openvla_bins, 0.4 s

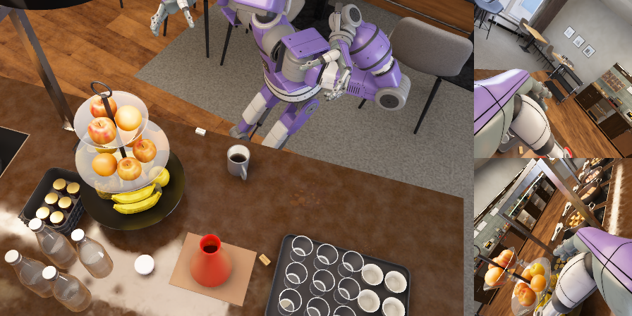R -194 -398 1262, 3 95 -30, -99 7 11, 96, tips 15 -12 123, 21 106 124, 4 106 125, -13 107 122. L 214 -201 1102, -78 61 -12, -61 -71 36, 92, tips 15 12 123, 19 -106 124, 4 -84 123, -13 -90 122. Camera 2225, 4 -53 -85

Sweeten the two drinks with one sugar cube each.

128 128 128 128 128 128 255 128 128 128 128 128 128 128 128 128 128 128 128 128 128 128 128 128 128 190 128 128 128 127 128 128 130 142 102 131 148 91
